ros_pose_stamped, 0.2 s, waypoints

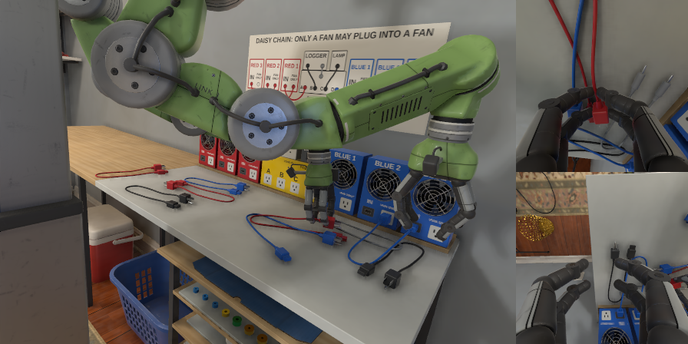R 371 -455 153, 9 0 -100, 0 100 0, 37, tips 18 -26 146, 18 26 146, -18 26 146, -18 -26 146. L 491 -198 39, 4 -17 -98, 97 23 0, 0, tips 18 -2 144, 18 -18 144, -18 -18 146, -18 15 146. Base. Camera -193 -529 344, 75 62 -26, 65 -75 9
right_pose: {position: {x: 0.3711, y: -0.4546, z: 0.1530}, orientation: {x: -0.002, y: 0.999, z: -0.002, w: 0.044}}
right_gripper: {position: 0.0365}
right_thumb: {thumb_x: 0.0185, thumb_y: -0.0262, thumb_z: 0.1464}
right_index: {index_x: 0.0184, index_y: 0.0263, index_z: 0.1464}
right_middle: {middle_x: -0.0184, middle_y: 0.0259, middle_z: 0.1464}
right_ring: {ring_x: -0.0184, ring_y: -0.0261, ring_z: 0.1464}
left_pose: {position: {x: 0.4906, y: -0.1976, z: 0.0388}, orientation: {x: 0.619, y: 0.780, z: -0.055, w: 0.070}}
left_gripper: {position: 0.0004}
left_thumb: {thumb_x: 0.0183, thumb_y: -0.0015, thumb_z: 0.1441}
left_index: {index_x: 0.0184, index_y: -0.0179, index_z: 0.1441}
left_middle: {middle_x: -0.0184, middle_y: -0.0184, middle_z: 0.1462}
left_ring: {ring_x: -0.0184, ring_y: 0.0151, ring_z: 0.1456}
base: {forward: 0.0000, left: 0.0000, turn_left: 0.000}

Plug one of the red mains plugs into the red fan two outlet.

right_pose: {position: {x: 0.3711, y: -0.4545, z: 0.1530}, orientation: {x: -0.002, y: 0.999, z: -0.002, w: 0.044}}
right_thumb: {thumb_x: 0.0185, thumb_y: -0.0257, thumb_z: 0.1463}
right_index: {index_x: 0.0184, index_y: 0.0262, index_z: 0.1464}
right_middle: {middle_x: -0.0184, middle_y: 0.0258, middle_z: 0.1464}
right_ring: {ring_x: -0.0184, ring_y: -0.0265, ring_z: 0.1464}
left_pose: {position: {x: 0.4913, y: -0.1974, z: 0.0513}, orientation: {x: 0.619, y: 0.780, z: -0.055, w: 0.069}}
left_gripper: {position: 0.0000}
left_thumb: {thumb_x: 0.0184, thumb_y: -0.0248, thumb_z: 0.1276}
left_index: {index_x: 0.0184, index_y: 0.0170, index_z: 0.1248}
left_middle: {middle_x: -0.0184, middle_y: 0.0242, middle_z: 0.1204}
left_ring: {ring_x: -0.0184, ring_y: -0.0249, ring_z: 0.1203}
base: {forward: 0.0001, left: 0.0000, turn_left: 0.000}
